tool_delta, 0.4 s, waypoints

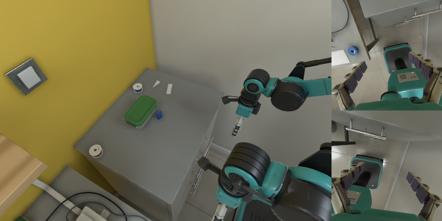R 283 686 461, 0 100 0, 48 0 87, 116. L 135 594 137, 0 100 0, 48 0 87, 116. Camera 720, -4 78 63, 100 5 0

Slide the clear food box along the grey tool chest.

R564470477500501451500 L579523517473483459500
